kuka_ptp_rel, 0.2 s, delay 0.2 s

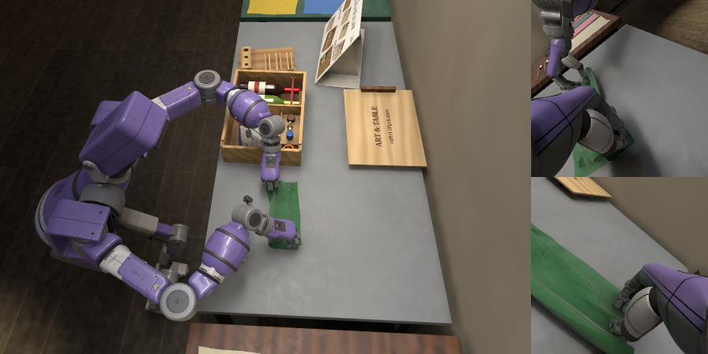R joints 110 32 -75 99 47 -76 56, 616 -60 15, 2 0 -100, 99 16 2, 15, tips 16 33 123, 20 63 125, 4 63 125, -12 59 122. L joints 123 49 -91 89 116 -66 -55, 544 154 16, 0 6 -100, -3 100 6, 0, tips 14 -42 124, 21 -54 125, 4 -53 125, -13 -49 122. Torso joints 291. Base. Camera 656 -617 1202, -9 56 -83, 99 9 -4

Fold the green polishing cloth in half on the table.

R: GRIP(18.0)
L: SET_middle({middle_x 0.0, middle_y 1.2, middle_z -0.1})
